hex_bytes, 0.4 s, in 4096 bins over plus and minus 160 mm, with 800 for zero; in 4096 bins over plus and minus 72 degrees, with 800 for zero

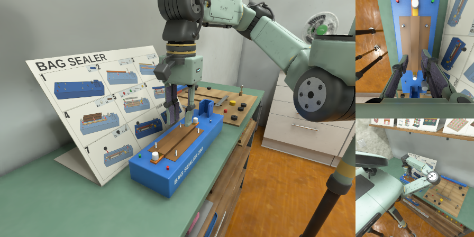R 8 200 409, 0 100 0, -86 0 51, 30. Base. Camera 323, 0 45 89, 100 0 0

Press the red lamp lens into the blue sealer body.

32E7CF74E800800800C9E800800800
